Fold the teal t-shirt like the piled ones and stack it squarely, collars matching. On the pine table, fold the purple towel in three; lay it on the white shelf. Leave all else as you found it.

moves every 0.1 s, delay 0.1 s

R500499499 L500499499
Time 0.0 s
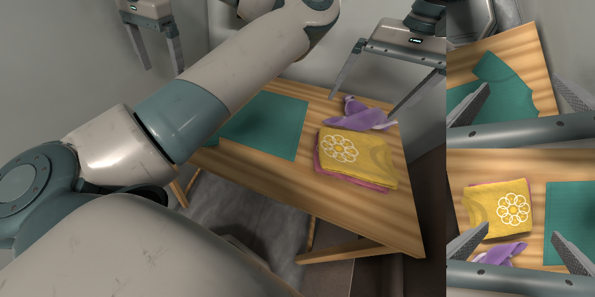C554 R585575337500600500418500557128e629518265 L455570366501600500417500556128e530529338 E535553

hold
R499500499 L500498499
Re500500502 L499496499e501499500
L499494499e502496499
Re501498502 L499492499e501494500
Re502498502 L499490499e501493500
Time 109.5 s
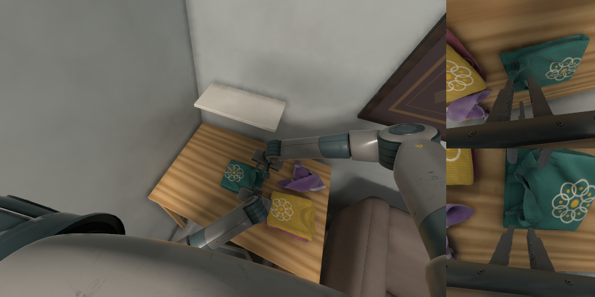C555 R544700360498597526410487542027e606586310 L533698331516579559410487541028e448659251 E514554

R460500513502500504500 L467502513503500503500e473501510
R459503513502500503500 L465505515502500503500
R460506513502500503500 L465508515502500503500
R466508510502500504500 L470510512502500504500
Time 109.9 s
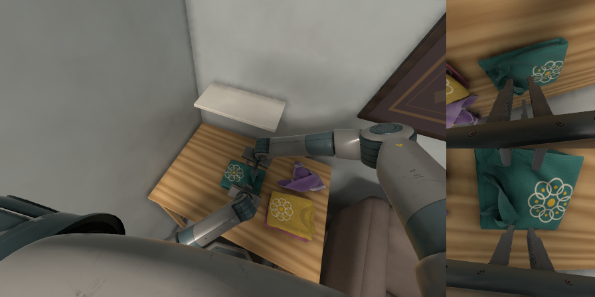C555 R530701365494596527410483541027e597589313 L522700336514578562411483541028e439660254 E514554

R474510508502500504500 L478512508502500504500
R485514504 L488515504
R493518501 L494518501
R498520499 L498519500
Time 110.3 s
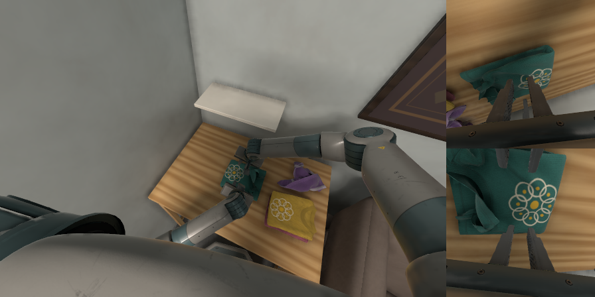C555 R524706367491595529411479541027e592594314 L516705338511577563411479541028e435659254 E514554

R501519499 L500517499
R504514497 L503512498
R508508496 L507506496
R514503493 L512503494
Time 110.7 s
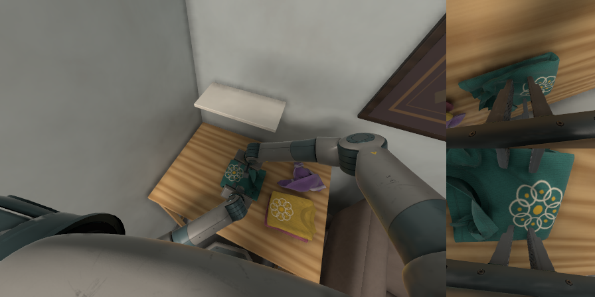C555 R525711366491595529411479541027e591598312 L517710338511577563411479541028e436659253 E514554

R520501491e516496495 L516501492
R524500489 L519500490
R525500489 L521500490
R525501489 L520500490e518500500
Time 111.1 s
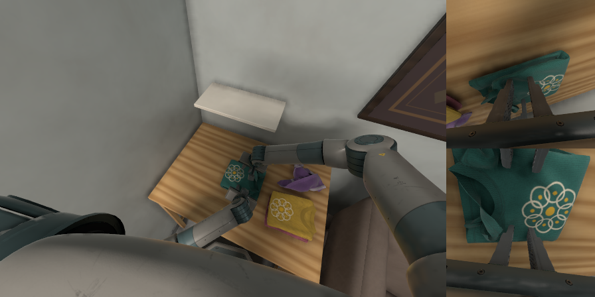C555 R532712364491595529411479541027e597597310 L522711336511577563411479541028e441660252 E514554

R523501489 L520501490e517500500
R523501490 L519501490e517500500
R522500490 L520501489
R523500490 L520501489
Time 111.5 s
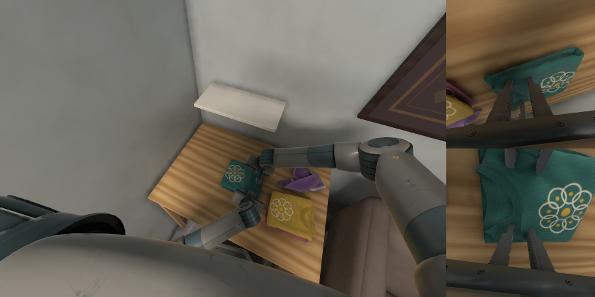C555 R540712360491595529411479541027e604596307 L529711332511577563411479541028e446660251 E514554

R523500490 L520501490
R525501489 L521501489
R525501489 L521501489
R523501489 L520500490
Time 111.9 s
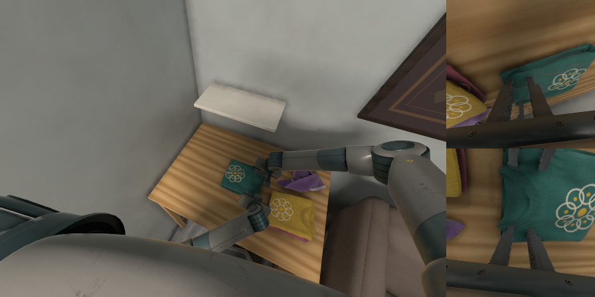C555 R548713357491595529411479541027e611595303 L536712329511577563411479541028e452659250 E514554

R520500490 L516500491
R513497493499500499500 L510497494499500499500
R507493496499500497500 L505494496499500497500
R501487499499500496500 L501488498498500496500
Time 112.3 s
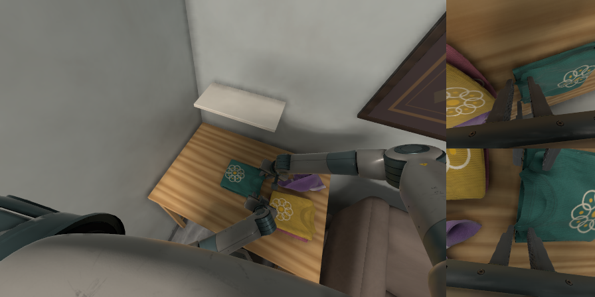C555 R553712355492595529411480541027e614594301 L541711327511577562411480541028e456659249 E514554

R500481500498500496500 L500482499498500496500
R499475499498500496500 L499476500498500496500e498500503
R500473499498500497500 L500474499e498500503
R500479499 L500479500499500498500
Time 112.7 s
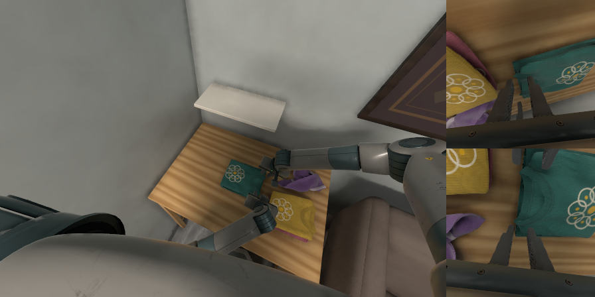C555 R554706355496596527410485541027e615589304 L541705327515578561410485541028e455659249 E514554

L500488499
R499495499500500499500
hold
hold
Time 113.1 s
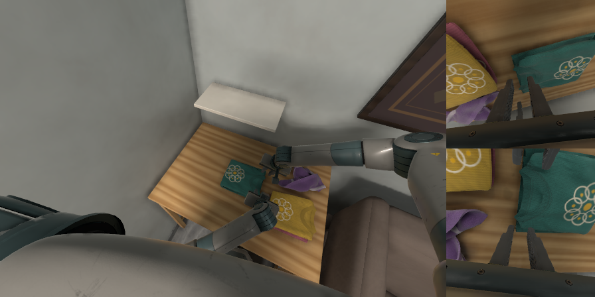C555 R554703355497596526410486541027e615587304 L541702327516578560410486542028e455659249 E514554

hold
R488499505499500498505e483499512 L488499504499500498504
R476498510498500496510 L476498509498500496508
R467497515497500494500 L467498513496500495500
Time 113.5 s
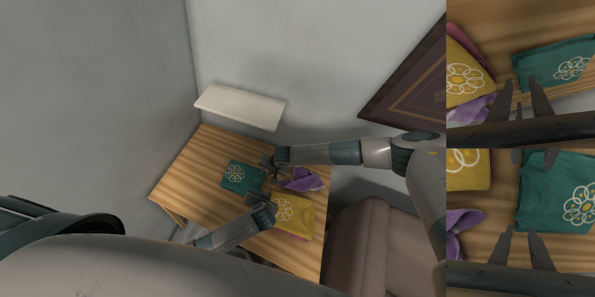C554 R550703357498597526410487541037e611586307 L538702328517579559410488542036e451659250 E514554

R465497516497500494504 L465498515496500495505
R466497516497500494500 L467498514496500495500
R468498515498500494505 L469498513496500495504
R470498514498500494500 L470498512496499494500e468499511
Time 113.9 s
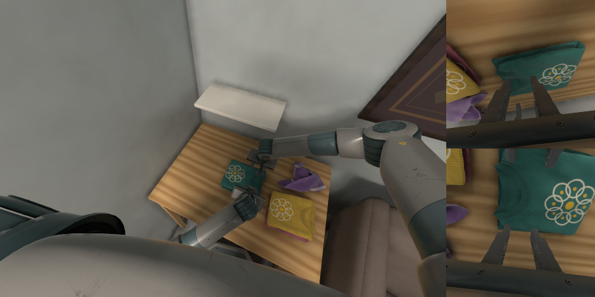C555 R540702362505597522409496542046e598587314 L528701333522580555409495542045e442660251 E514554

R470498513498500494504 L471498512496499495505
R472498512497500494500 L472499511496500495500
R473499511497500494500 L474499511496500495500
R475500511498500495500 L475500511496500495500
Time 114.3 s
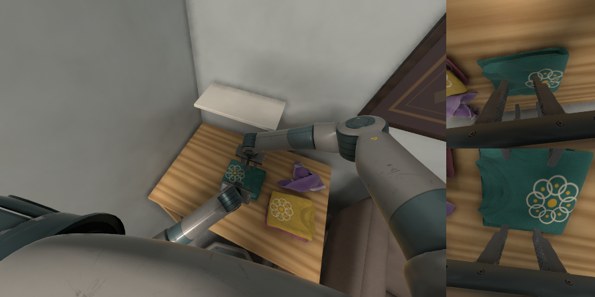C555 R531702366512597519409503542050e583588319 L518701337526582552409503542050e431659254 E514554

R476500510498500496500 L477501510497500496500
R477502510499500497500 L478503509498500497500
R478504509498500497504 L478504508498500497503
R479506509498500497500 L479506508498500497500
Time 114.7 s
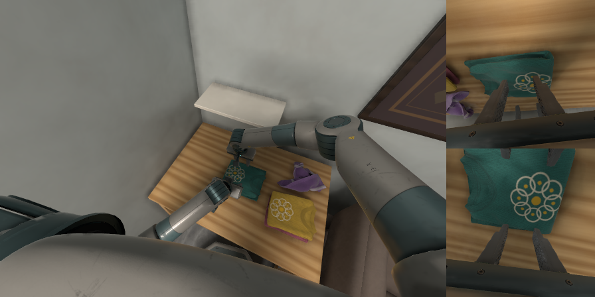C555 R523703370516597516409508542054e571590320 L511702340530582549409508542053e423658256 E514554

R480507509498500497500 L480507508498500497500
R481508508499500497500 L481509508498500497500
R482509507499500497500 L482510507498500497503
R483510507499500497500 L483511506498500497500
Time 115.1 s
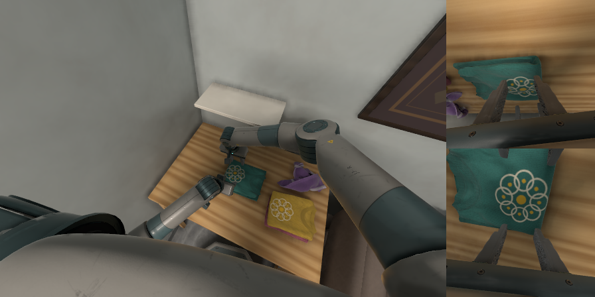C555 R517706373519597514410512541054e562593320 L505705343533582547410512541056e418657257 E514554

R485510506499500497503 L485511505498500497500
R490507503499500498500 L490508503
hold
R500500500
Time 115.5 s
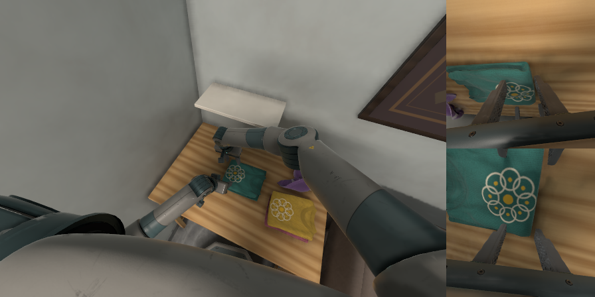C555 R513709375523597512410516541057e550598318 L501708345535582545410516541056e413655259 E514554

hold
hold
hold
hold
hold
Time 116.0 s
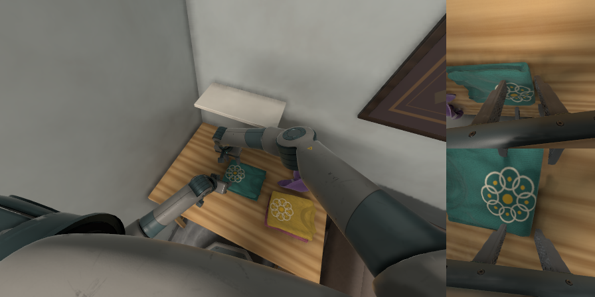C555 R512709375523597512410516541057e550598318 L500708345535582545410516541056e412655259 E514554

hold
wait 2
R502499499
R503499499 L502499499
hold
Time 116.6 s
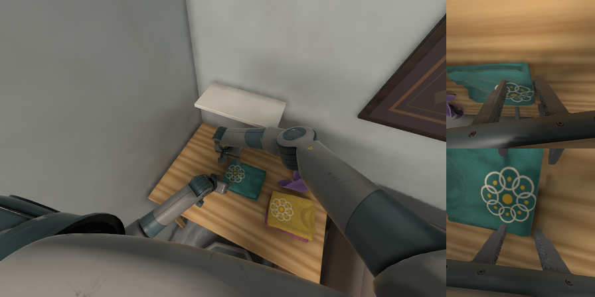C555 R513709375523597512410516541057e550598318 L500708345535582545410516541056e412655259 E514554

hold
hold
hold
R501504499 L501504499
R501509499 L501509499
